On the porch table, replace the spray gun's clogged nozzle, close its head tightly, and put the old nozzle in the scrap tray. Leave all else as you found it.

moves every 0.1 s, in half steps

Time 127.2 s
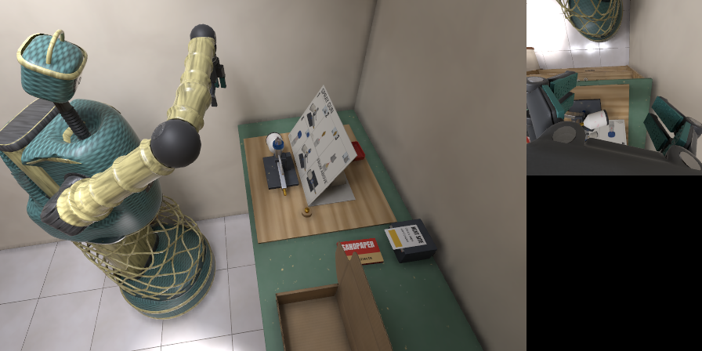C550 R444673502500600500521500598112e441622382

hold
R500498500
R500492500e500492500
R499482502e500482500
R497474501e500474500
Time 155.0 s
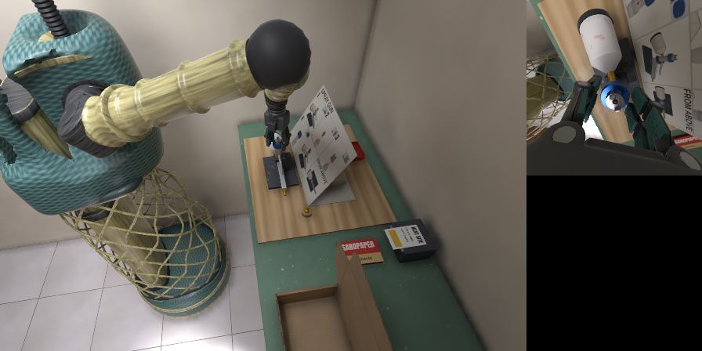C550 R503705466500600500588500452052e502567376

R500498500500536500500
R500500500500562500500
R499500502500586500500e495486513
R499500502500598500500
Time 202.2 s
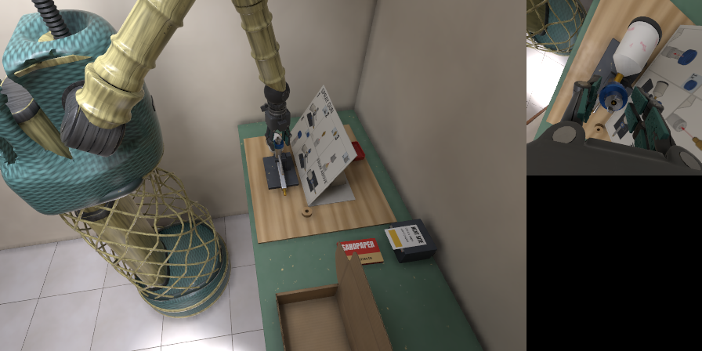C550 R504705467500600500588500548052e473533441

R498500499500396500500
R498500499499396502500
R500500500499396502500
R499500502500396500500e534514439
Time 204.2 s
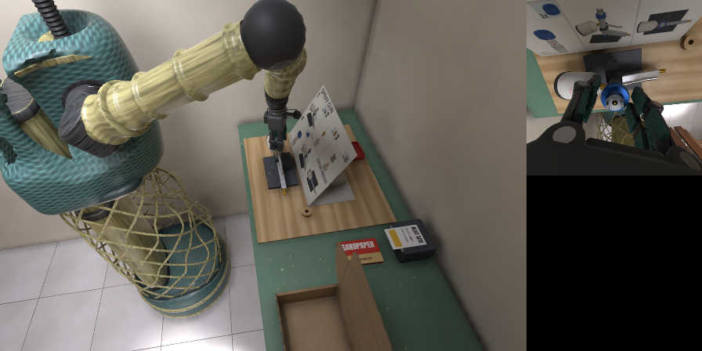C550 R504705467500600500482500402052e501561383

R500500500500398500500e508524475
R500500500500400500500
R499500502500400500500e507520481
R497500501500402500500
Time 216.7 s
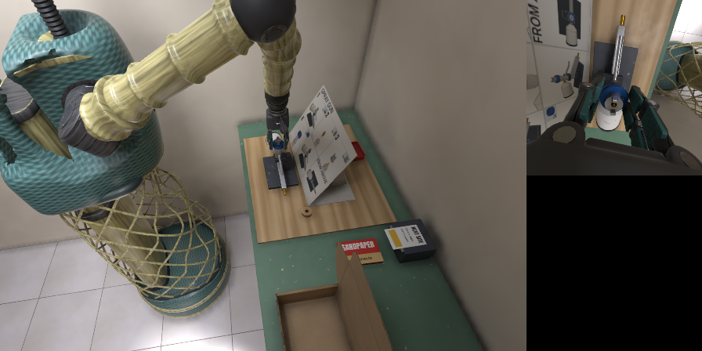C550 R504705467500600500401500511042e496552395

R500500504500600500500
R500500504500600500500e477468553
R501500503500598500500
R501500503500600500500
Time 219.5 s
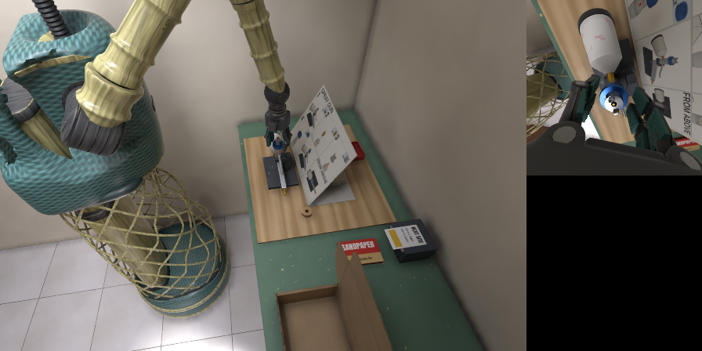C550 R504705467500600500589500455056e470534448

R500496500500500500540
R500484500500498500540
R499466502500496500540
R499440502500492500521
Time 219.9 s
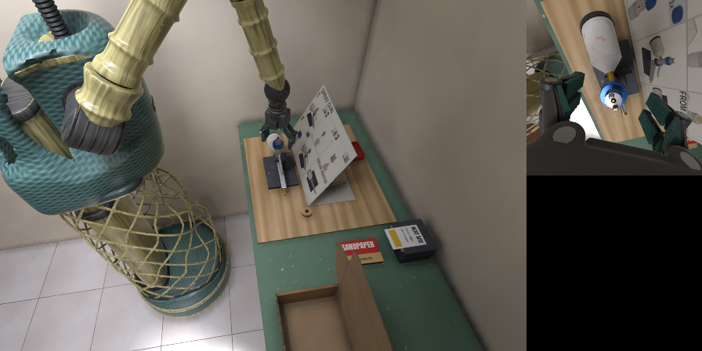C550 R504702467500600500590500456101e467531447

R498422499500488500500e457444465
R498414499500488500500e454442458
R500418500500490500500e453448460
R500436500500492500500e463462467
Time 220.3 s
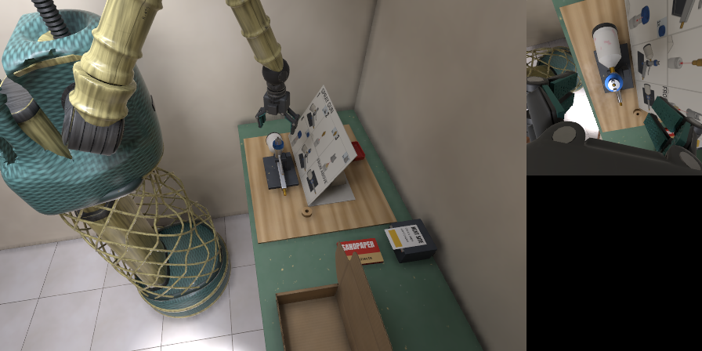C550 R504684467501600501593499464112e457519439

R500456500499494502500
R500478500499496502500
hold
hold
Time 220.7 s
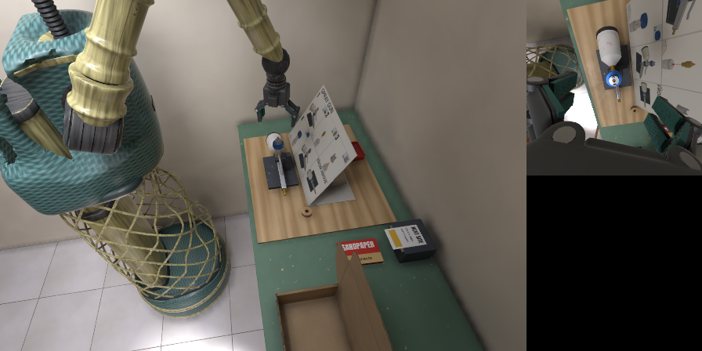C550 R504678467500600500594500467112e454515435

hold
R499500502
hold
hold
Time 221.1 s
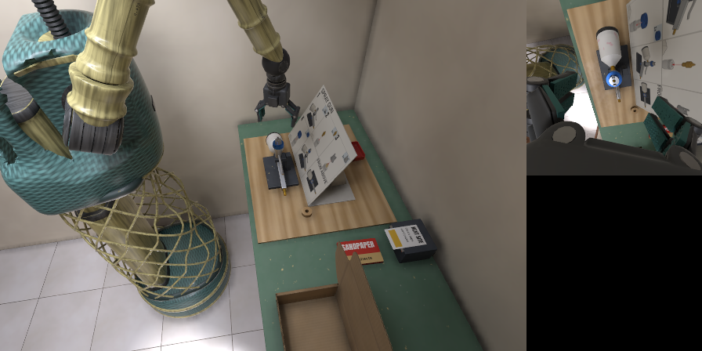C550 R504678467500600500594500467112e454515436

hold
hold
hold
hold
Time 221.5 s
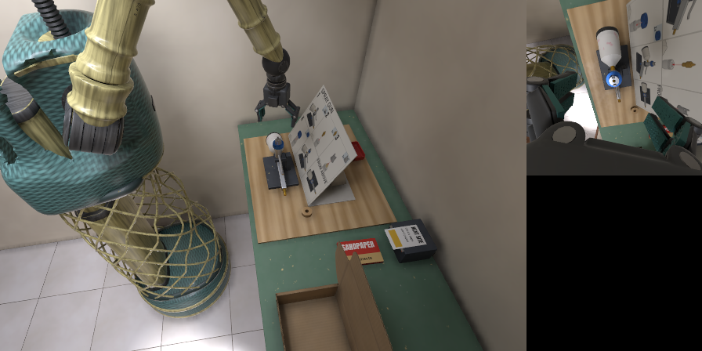C550 R504678467500600500594500467112e454515436

done
